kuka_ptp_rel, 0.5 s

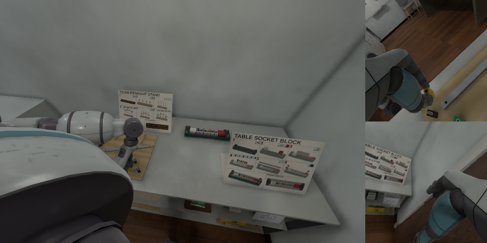R joints -56 51 129 138 117 -101 15, 151 -499 588, 0 0 -100, 100 0 0, 119, tips 21 -14 152, 30 130 154, 6 130 154. L joints -37 76 17 130 87 -98 -135, 200 457 90, 1 0 -100, 98 18 1, 4, tips 21 -40 153, 24 -74 154, 9 -54 84. Torso joints 548. Base. Head 34 44. Camera 123 46 731, 59 40 -70, 56 -83 0

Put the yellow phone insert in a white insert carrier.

R: PTP_REL {A1 0.11, A2 -0.22, A3 -0.09, A4 0.02, A5 0.05, A6 -0.08, A7 -0.19}
L: PTP_REL {A1 14.81, A2 5.63, A3 -10.72, A4 -7.02, A5 15.96, A6 13.92, A7 21.51}
L: GRIP(0.0)
L: SET_middle({middle_x 0.0, middle_y -1.1, middle_z -3.4})
